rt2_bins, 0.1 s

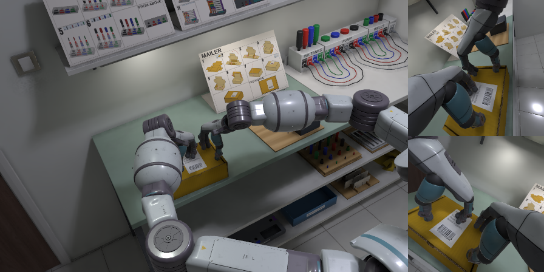R 874 241 907, 0 17 -99, 99 13 2, 60, tips 21 18 153, 30 98 154, 6 99 154. L 874 351 909, -6 8 -100, -63 77 10, 62, tips 21 -18 153, 29 -101 154, 6 -100 155. Base. Camera -107 655 1879, 71 -28 -64, -45 -88 -11

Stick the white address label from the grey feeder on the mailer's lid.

0 128 128 128 128 128 128 122 128 128 128 128 128 128 128 128 128 119 128 128 128 128 128 123 128 128 128 128 129 128 128 128 128 128 128 128
